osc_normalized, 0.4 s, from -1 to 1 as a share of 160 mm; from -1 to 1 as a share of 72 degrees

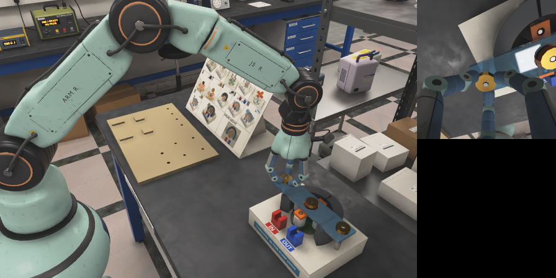R 455 -358 136, 0 0 -100, -93 -36 0, 22, tips 0 -20 146, 15 10 146, -14 12 145. Base. Camera -112 -650 691, 58 58 -58, 70 -72 -3

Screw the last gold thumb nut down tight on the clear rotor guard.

[-0.006, -0.002, 0.000, 0.000, -0.001, -0.073, 0.90, 0.000, 0.000, 0.000, 0.006, 0.001, 0.003, -0.007, -0.014, -0.001, 0.000, 0.000, 0.000]
